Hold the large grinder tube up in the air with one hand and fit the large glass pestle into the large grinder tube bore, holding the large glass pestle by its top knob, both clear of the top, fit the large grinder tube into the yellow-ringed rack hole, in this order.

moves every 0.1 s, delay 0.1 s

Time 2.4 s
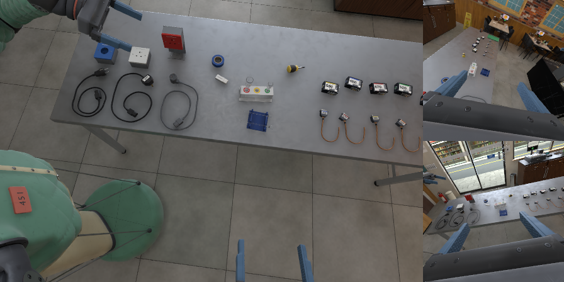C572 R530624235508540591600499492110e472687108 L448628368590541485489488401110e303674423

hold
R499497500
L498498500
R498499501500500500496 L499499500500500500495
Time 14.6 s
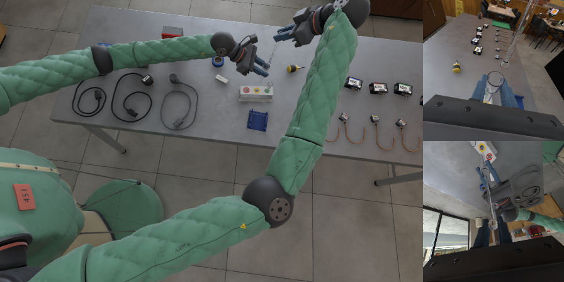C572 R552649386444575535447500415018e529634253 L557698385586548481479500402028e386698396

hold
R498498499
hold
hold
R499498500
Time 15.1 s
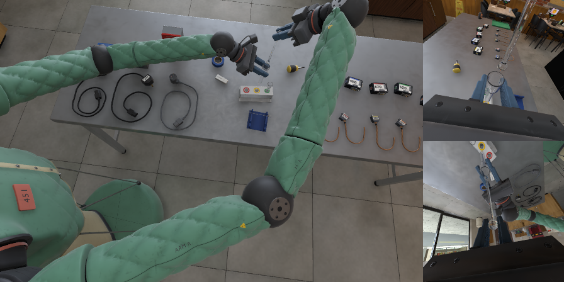C572 R552649387445575535447501415018e529634254 L557698385586548481479500402028e386698396

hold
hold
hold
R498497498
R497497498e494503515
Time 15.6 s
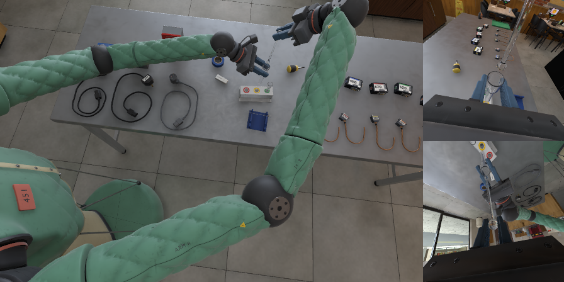C572 R552649387445575535447501415018e529634254 L557698385586548481479500402028e386698396

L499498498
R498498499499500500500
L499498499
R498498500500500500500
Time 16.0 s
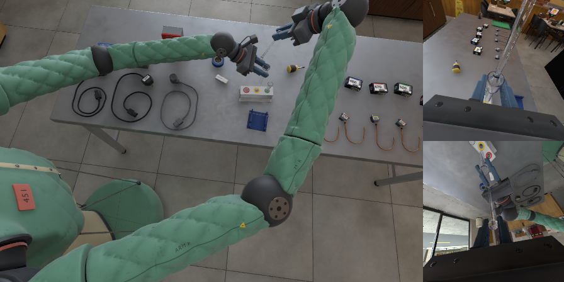C572 R551649386445576535447500415018e529635254 L557698385586548481479500402028e386698396

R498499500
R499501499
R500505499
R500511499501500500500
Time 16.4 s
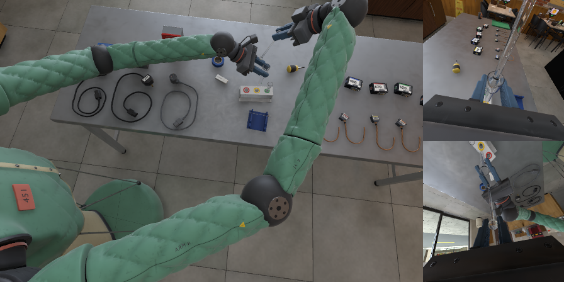C572 R551650387445576535447500415018e529635254 L557698385586548481479500402028e386698396

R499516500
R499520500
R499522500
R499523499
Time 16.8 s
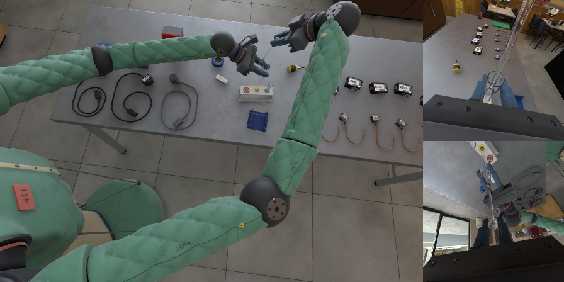C572 R552656387444575535447501415018e528639254 L557698385586548481479500402028e386698396

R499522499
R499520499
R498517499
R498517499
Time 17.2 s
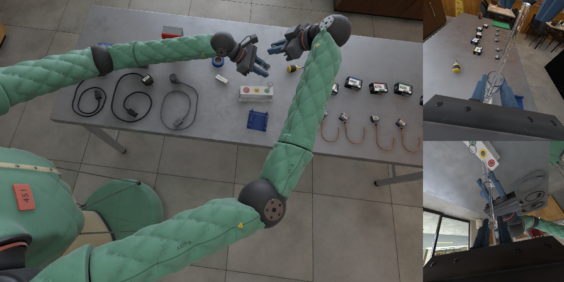C572 R552667387444575535447501415018e528644253 L557698385586548481479500402028e386698396

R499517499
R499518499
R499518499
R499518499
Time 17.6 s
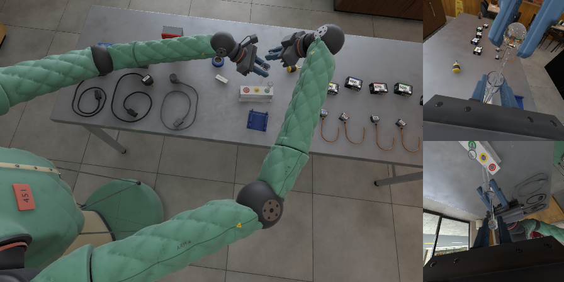C572 R552676387444575535447501415018e527648253 L557698385586548481479500402028e386698396

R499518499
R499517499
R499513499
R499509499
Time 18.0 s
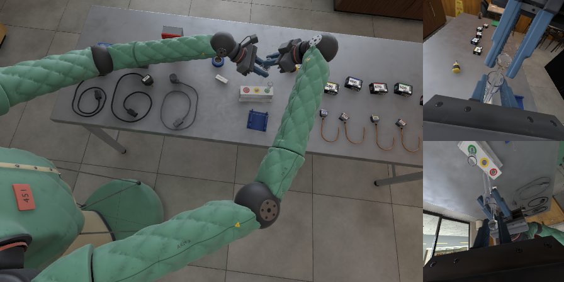C572 R552684387444575536447501415018e527651252 L557698385586548481479500402028e386698396

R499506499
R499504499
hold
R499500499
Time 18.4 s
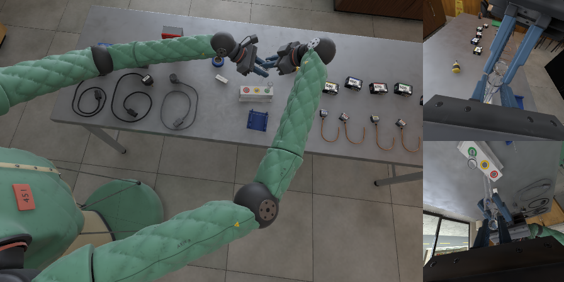C572 R552686387444575536447501415018e526653252 L557698385586548481479500402028e386698396

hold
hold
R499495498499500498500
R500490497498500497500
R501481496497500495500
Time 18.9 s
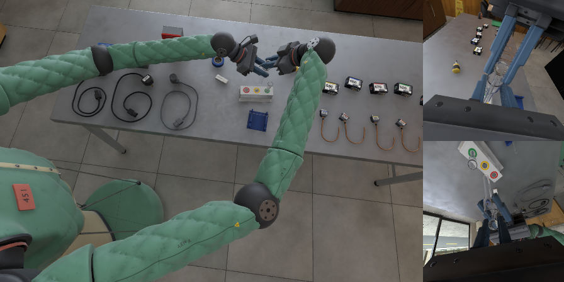C572 R552686386445576535447501415018e526653252 L557698385586548481479500402028e386698396

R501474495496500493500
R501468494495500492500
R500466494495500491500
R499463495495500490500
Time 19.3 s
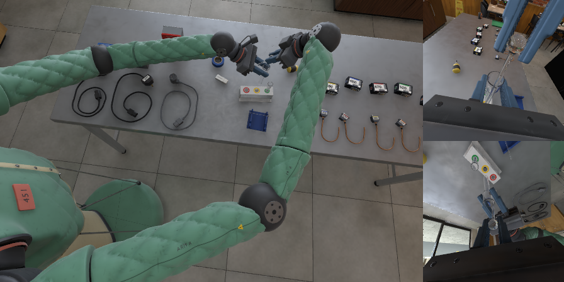C572 R553675385453583530447501415018e528645251 L557697385586548481479500402028e386698396

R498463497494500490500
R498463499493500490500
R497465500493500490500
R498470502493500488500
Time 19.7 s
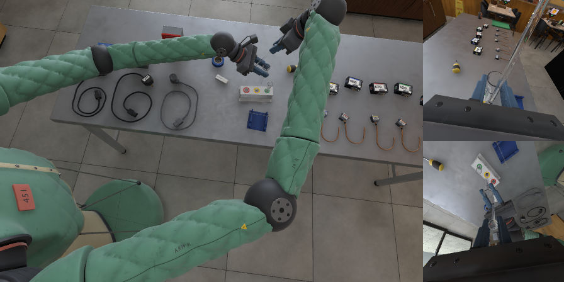C572 R553660384466592522447501415018e530633252 L557698385586548481479500402028e386698396

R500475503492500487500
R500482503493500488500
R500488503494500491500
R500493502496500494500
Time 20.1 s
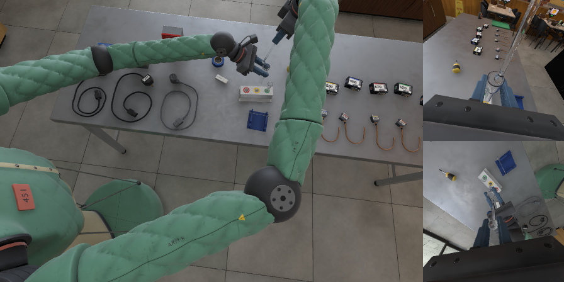C572 R553652385483598512447501415018e529621257 L557698385586548481479500402028e386698396

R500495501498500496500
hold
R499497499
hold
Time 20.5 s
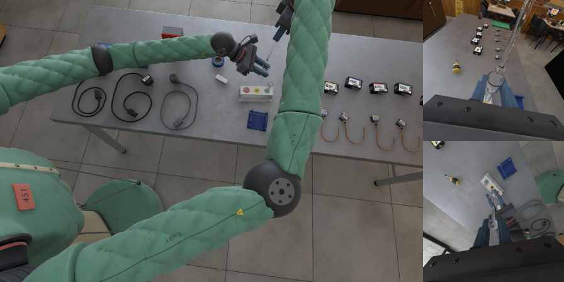C572 R553651386487599509447501415018e527618259 L557698385586548481479500402028e386698396

hold
hold
R499501499500500499500
R499504499499500498500
R499510499499500497500
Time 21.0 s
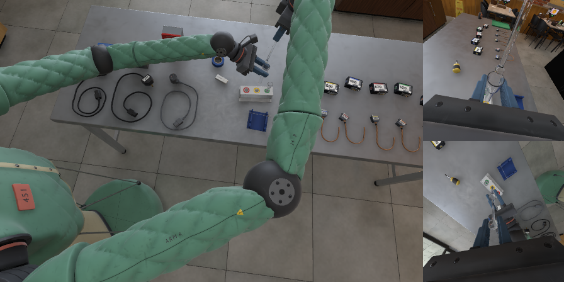C572 R553651386488599509447501415018e528618259 L557698385586548481479500402028e386698396

R498515499499500497500
R499519499499500497500
R499522499
R499523499
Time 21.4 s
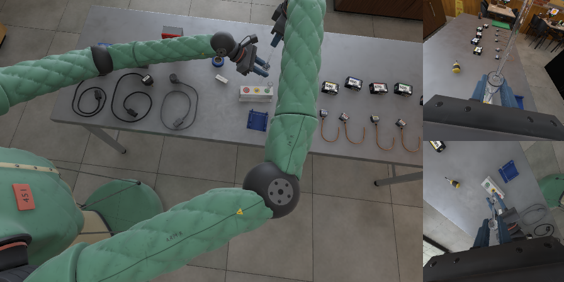C572 R553658386492599507447502415018e528620259 L557698385586548481479500402028e386698396

R499522499
R499519499
R499517499
R499516498
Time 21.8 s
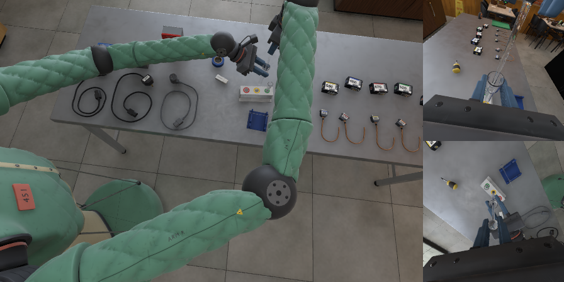C572 R553668386492599507447502415018e528625258 L557698385586548481479500402028e386698396

R499516498
R500517499
R500519499
R499519499
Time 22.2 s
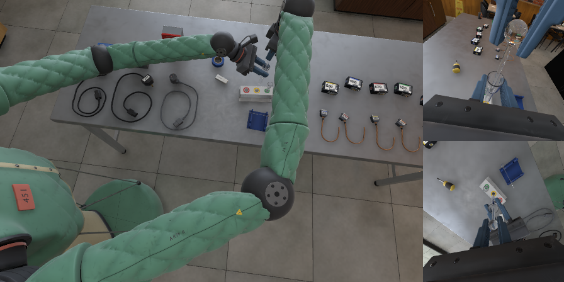C572 R553675386492599507447502415018e528629258 L557698385586548481479500402028e386698396

R499517499
R499516499
R499513499
R499510499
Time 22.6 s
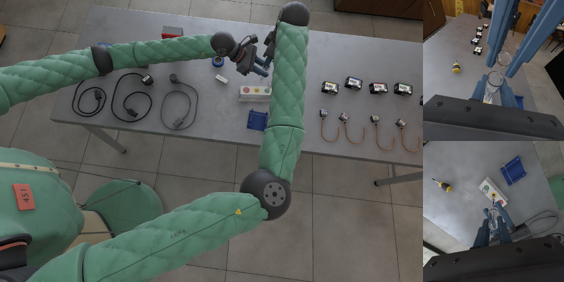C572 R554684386492599507447502415018e528633258 L557698385586548481479500402028e386698396

R499506499
R499503499
R499501499
hold
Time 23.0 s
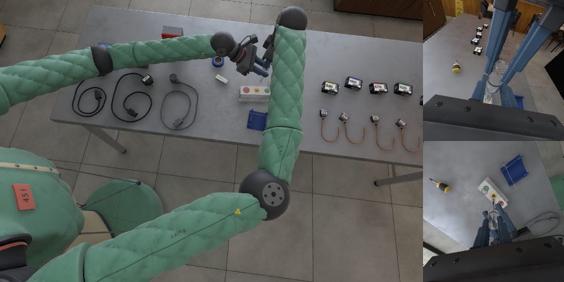C572 R554687386492599507447502415018e527635257 L557698385586548481479500402028e386698396

hold
R499499499500500500517
hold
hold
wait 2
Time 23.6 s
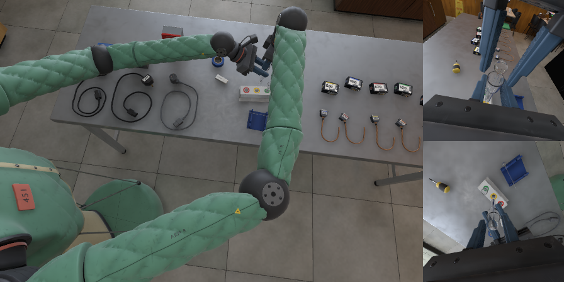C572 R554687386492599507447502415035e527635258 L557698385586548481479500402028e386698396

R502496497
R506492494 L499499499
R512487489 L499503499
R515485484 L499508499
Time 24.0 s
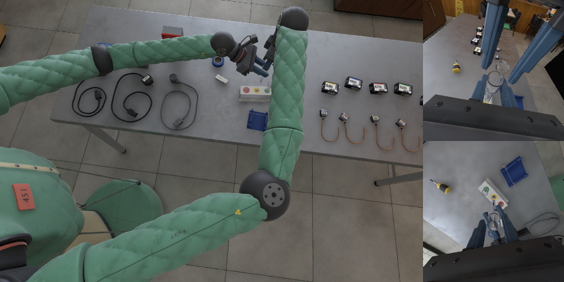C572 R555686385492599507447502415035e528634257 L557698385586548481479500402028e386698396

R515485475 L499514499
R511487468 L499518498
R508490460 L499519498
R503494458 L499516499
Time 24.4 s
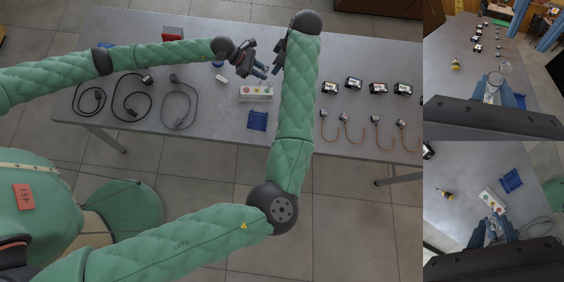C572 R561681375493599507447502415035e531632248 L557704385586548481479500402028e385700395

R501497462 L499510499
R499498473 L499503499
R499498485 L499500500
R498498493
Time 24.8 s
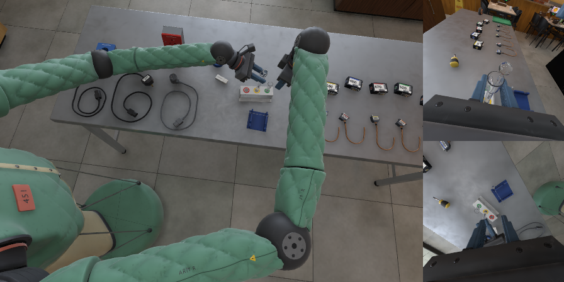C572 R562680360493599508447503415035e536633232 L557709385586548482479500402028e384702394

hold
hold
R499499500
hold
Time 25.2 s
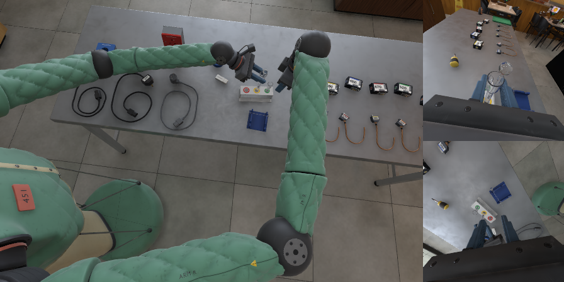C572 R562680358492599507447502415035e536633230 L557709385586548481479500402028e384702394

hold
R498498500 L499498499
hold
R498498501
hold
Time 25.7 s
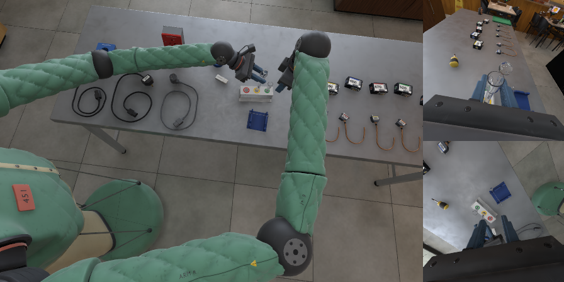C572 R562680358492599507447502415035e536633231 L557709385586548481479500402028e384702394

L498498500
R498498500
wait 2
L498500499
L498502499500500501500
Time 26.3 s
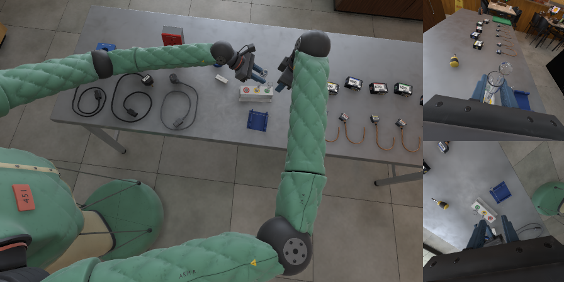C572 R562680359492599507447502415035e536633231 L557709385586548481479500402028e384702394

L498504500
L498506500
L498509500
L498511500
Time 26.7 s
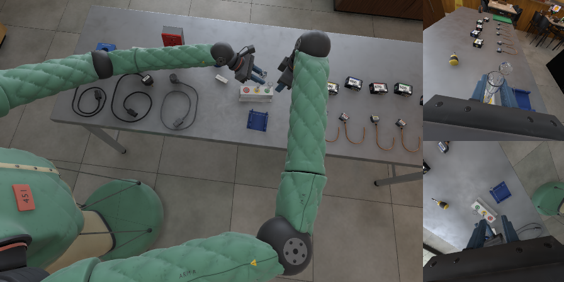C572 R562680359492599507447502415035e536633231 L557712385585549481479500402028e384703393

L498512500
L498513499
L498512499501499500500
L499509500
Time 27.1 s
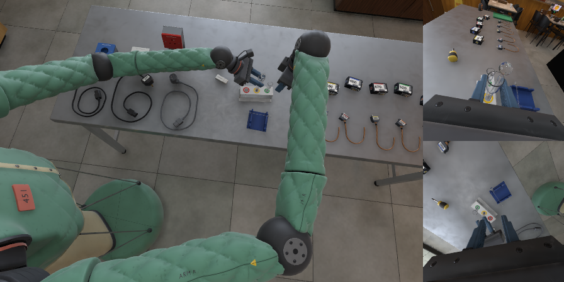C572 R562680359492599507447502415035e536633231 L557717385585549481479500402028e383705392

L499506500500500500500
L498504500
L498502500
L498500500
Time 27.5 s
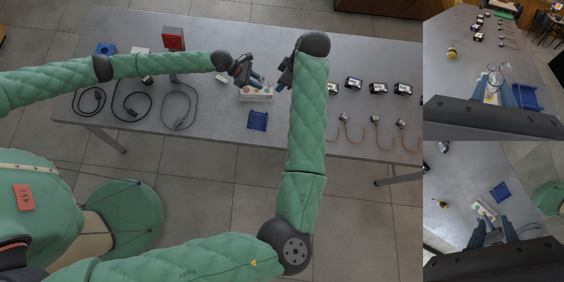C572 R562680359492599507447502415035e536633231 L557721385585549482479500402028e383706391

hold
hold
L499501500500500500513
hold
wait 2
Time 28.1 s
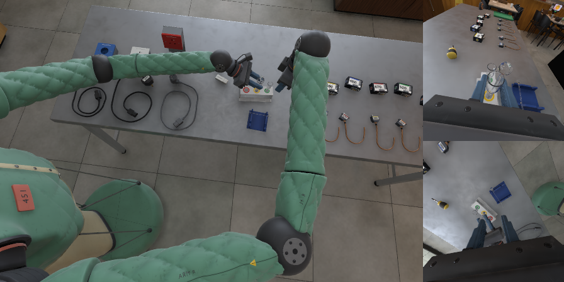C572 R562680359492599507447502415035e536633231 L557721385586548482479500402030e383706391

hold
hold
L496495500
L493494501
